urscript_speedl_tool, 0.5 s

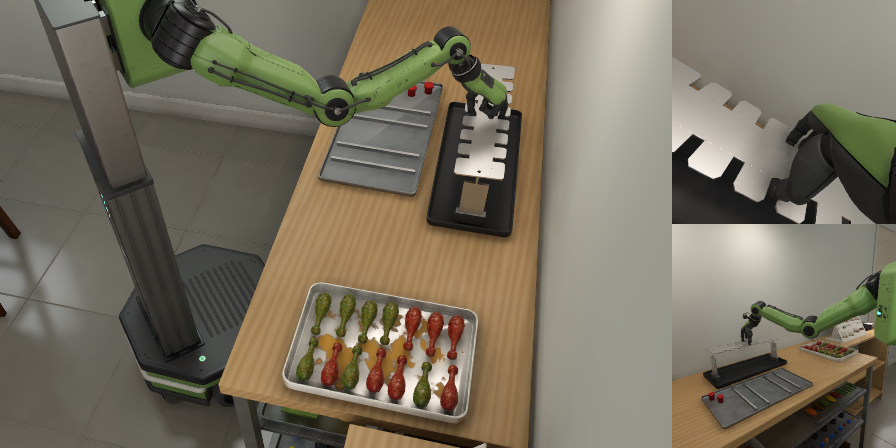R 340 1033 1277, -3 100 9, 97 6 -24, 25, tips 15 25 124, 16 86 126, 6 45 62, -10 43 56. Base. Camera 1200, -1 74 67, 100 1 0

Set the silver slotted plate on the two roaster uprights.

speedl(in_tool([-0.002, 0.000, 0.003, -0.01, 0.00, 0.00]), a=5)
rq_move(228)
set_thumb([0.003, 0.001, 0.001])
set_index([0.000, 0.000, 0.000])
set_middle([0.000, 0.000, 0.000])
set_ring([0.000, 0.000, 0.000])
set_base([0.000, 0.000, 0.000])
